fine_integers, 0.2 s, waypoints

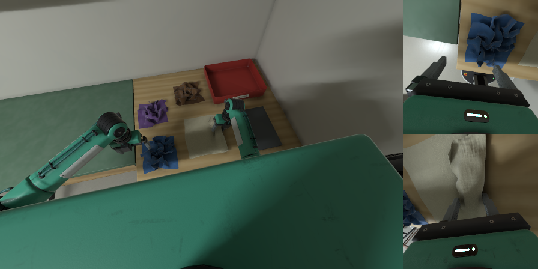R 537 -202 29, 0 30 -95, 0 -95 -30, 53. L 449 224 160, 0 1 -100, 0 -100 -1, 110. Base. Head -12 62. Camera 117 -13 832, 45 -10 -89, -21 -98 0
53661,-20247,2850,-28325,24,-17,5306,44949,22409,16000,-31353,9,18,11000,0,0,0,-2152,10893

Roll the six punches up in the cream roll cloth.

53045,-20550,2979,-27633,13,-34,5056,44964,22410,15989,-31348,9,19,11000,-1,22,-1,-2152,10893
